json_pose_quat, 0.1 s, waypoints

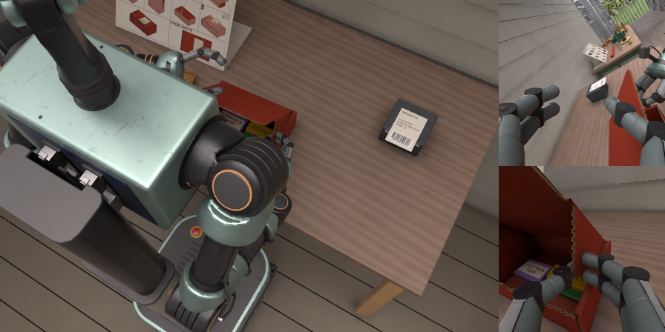R 362 -112 891, 83 47 -30, 47 -88 -9, 0, tips 0 -9 146, 12 8 146, -12 8 147. L 363 46 1071, 38 -92 -6, -68 -24 -69, 52, tips 0 36 145, 12 -34 147, -12 -34 147. Base. Camera -146 -413 2030, 32 26 -91, 52 -85 -6
{"right": {"position": [0.362, -0.112, 0.891], "rotation": [0.180, -0.787, -0.167, -0.566], "gripper": 0.000, "thumb": [0.000, -0.009, 0.146], "index": [0.012, 0.008, 0.146], "middle": [-0.012, 0.008, 0.147]}, "left": {"position": [0.363, 0.046, 1.071], "rotation": [0.139, 0.411, -0.603, 0.670], "gripper": 0.052, "thumb": [0.000, 0.036, 0.145], "index": [0.012, -0.034, 0.147], "middle": [-0.012, -0.034, 0.147]}, "base": [0.000, 0.000, 0.000]}

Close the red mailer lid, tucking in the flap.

{"right": {"position": [0.362, -0.110, 0.889], "rotation": [0.184, -0.788, -0.169, -0.563], "thumb": [0.000, 0.002, 0.140], "index": [0.012, -0.001, 0.143], "middle": [-0.012, 0.000, 0.143]}, "left": {"position": [0.362, 0.029, 1.055], "rotation": [0.139, 0.402, -0.612, 0.666], "gripper": 0.053}}
